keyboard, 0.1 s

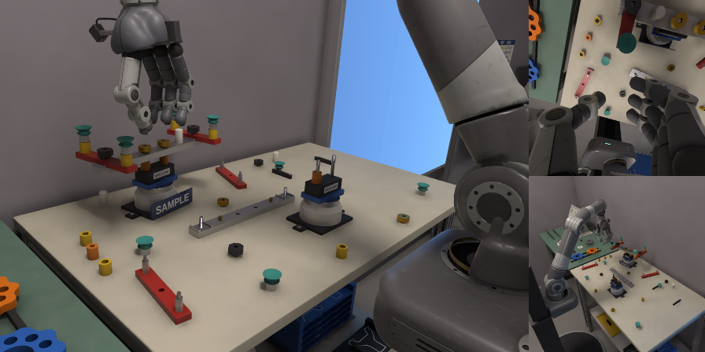R -176 171 738, 10 99 2, 39 -6 92, 36, tips 0 -30 176, 30 28 178, 0 29 178, -30 29 178. Base. Camera 428, 2 34 94, 100 -6 0

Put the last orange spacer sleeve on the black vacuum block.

> a18 r3 s8 e4 j1
